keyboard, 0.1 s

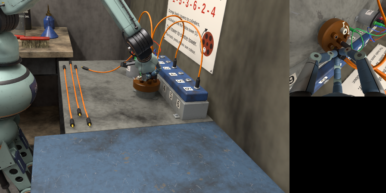R 59 430 1158, 22 71 67, 33 -70 64, 9, tips 0 -9 145, 13 4 145, -12 6 146. Base. Camera 552, 4 42 91, 100 -8 0

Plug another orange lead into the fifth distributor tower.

> f2 x9
